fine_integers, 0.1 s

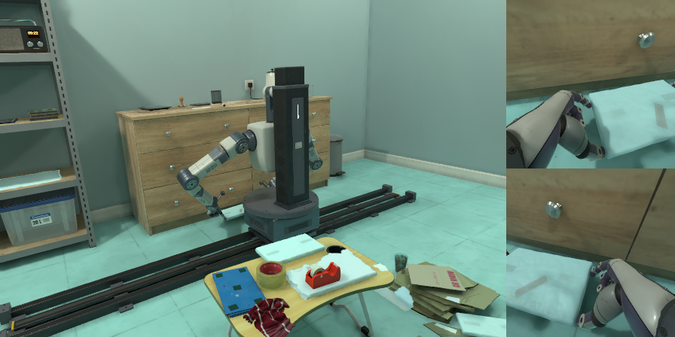R 388 -61 76, 0 56 -83, 100 -4 -3, 53, tips 11 0 124, 19 94 125, 6 44 75, -10 40 66, -22 40 59. L 381 211 77, 3 -56 -83, -100 -9 3, 49, tips 12 0 124, 19 -94 125, 5 -35 75, -9 -33 67, -20 -34 60. Base. Camera -1504 1181 978, 80 -53 -27, -56 -82 -5
38755,-6063,7623,-19183,-18318,-5574,5345,1140,21,12409,1864,9370,12500,573,4361,7460,-978,4033,6615,-2174,3958,5910,38063,21119,7669,19700,-17872,5814,4889,1157,-49,12415,1946,-9395,12502,546,-3481,7546,-949,-3311,6709,-1995,-3419,6040,0,0,0

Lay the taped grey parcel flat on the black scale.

37231,-5586,11531,-19218,-18203,-5693,3813,1940,221,12609,2064,8870,12600,620,4309,7399,-980,4045,6616,-2082,3968,5877,37015,20217,11480,19400,-18013,5863,4300,2357,-549,12315,2346,-8994,12602,545,-3511,7482,-967,-3351,6649,-1997,-3379,6050,2,20,0
